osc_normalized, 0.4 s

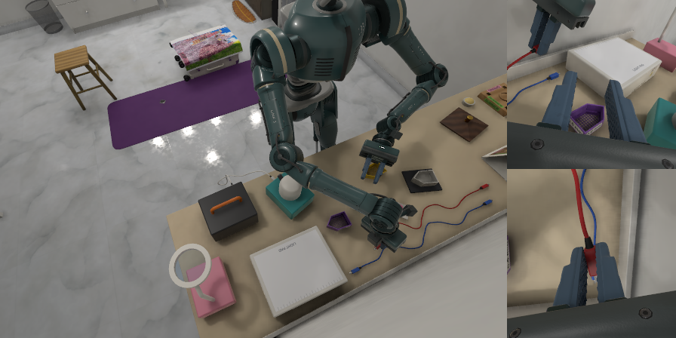R 641 -156 135, 21 18 -96, 96 16 24, 11. L 462 -72 197, 57 -80 -18, -81 -58 -1, 30. Base. Camera 667 -562 962, -47 19 -86, 46 89 -6

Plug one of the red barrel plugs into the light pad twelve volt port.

[0.000, 0.000, 0.000, 0.000, 0.000, 0.000, 1.00, 0.000, 0.000, 0.000, 0.000, 0.000, 0.000, 0.46, 0.000, -0.018, -0.003]
